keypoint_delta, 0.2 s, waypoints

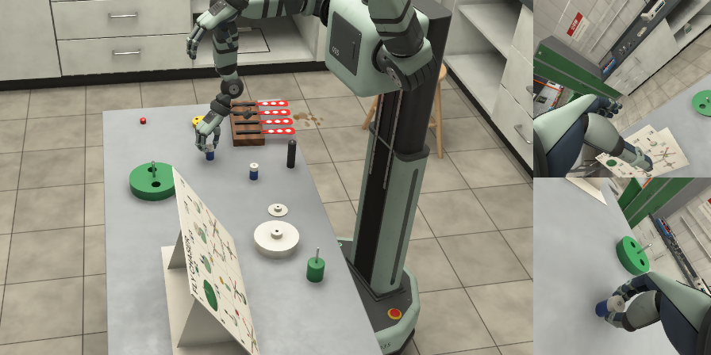R -129 1252 1754, 0 100 0, -77 0 -63, 20, tips 12 20 105, 21 53 106, 5 52 106, -9 34 54. L -98 753 1450, 0 100 0, 90 0 43, 81, tips 13 10 103, 18 -89 104, 3 -89 105, -11 -90 102. Base. Camera 1292, 2 61 79, 100 -4 0

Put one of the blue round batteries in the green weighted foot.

R500499500488499490512500509t501510498i499494499m500497498r500500498 L500500500 B500500500
